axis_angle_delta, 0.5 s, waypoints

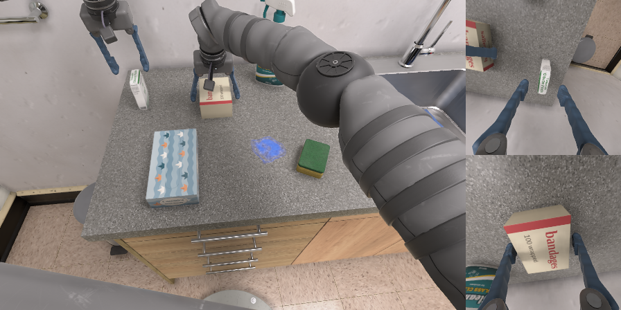R 677 160 33, 24 7 -97, -26 97 1, 124. L 636 387 138, 17 5 -98, -32 95 0, 67. Camera 93 12 509, 60 9 -80, 16 -99 0

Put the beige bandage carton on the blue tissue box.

right position: 0.0 0.0 -0.6; rotation: 0.18 -0.87 0.45 0.1; gripper: 9.8
